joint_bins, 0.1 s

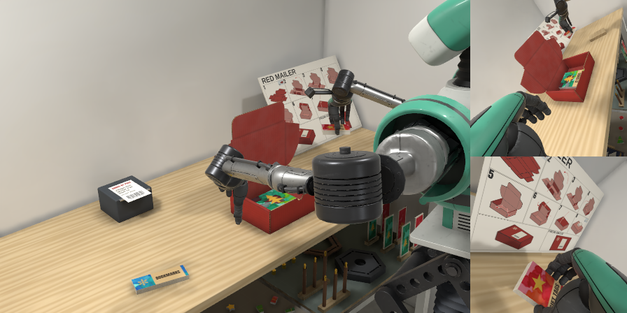R joints 39 41 -25 95 10 -100 62, 549 -389 949, -4 -10 -99, 62 -78 5, 46, tips 15 18 124, 21 78 125, 4 79 125, -12 79 122, -28 74 110. L joints 29 103 -38 119 137 -39 -59, 405 300 1016, 11 -16 -98, -57 80 -20, 70, tips 15 -5 125, 21 -89 125, 4 -89 125, -12 -90 122, -28 -91 108. Torso joints 298. Base. Camera -292 1134 1644, 59 -69 -42, -77 -63 -3

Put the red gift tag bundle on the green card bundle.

123 128 125 142 129 126 126 82 128 128 128 128 128 128 128 128 128 128 128 128 128 128 128 128 128 128 128 128 128 128 185 128 128 128 128 128 128 128 128 128 128 128 128 128 128 128 128 128 128 128
